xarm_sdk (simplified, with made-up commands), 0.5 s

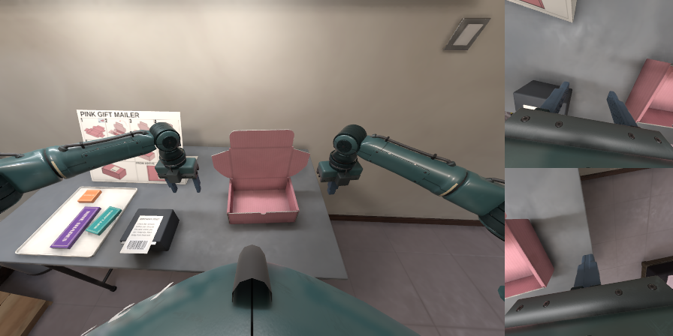R 470 -269 112, 1 -10 -99, 1 -99 10, 0. L 479 226 111, -1 0 -100, 1 -100 0, 71. Base. Head 0 44. Camera 111 -1 564, 72 0 -69, 0 -100 0
right.set_servo_cartesian([469.8, -269.3, 112.2, 174.0, -0.5, 0.5])
right.set_gripper_position(0)
left.set_servo_cartesian([479.4, 225.9, 111.0, 179.9, 0.8, 0.3])
left.set_gripper_position(549)
base.move(0.0, 0.0, 0.0)
head.move(-0.1, 44.0)

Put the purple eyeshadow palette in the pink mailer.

right.set_servo_cartesian([469.8, -269.0, 112.1, 174.0, -0.5, 0.5])
right.set_gripper_position(2)
left.set_servo_cartesian([479.4, 226.2, 110.7, 179.9, 0.8, 0.3])
base.move(8.9, 59.3, -1.9)
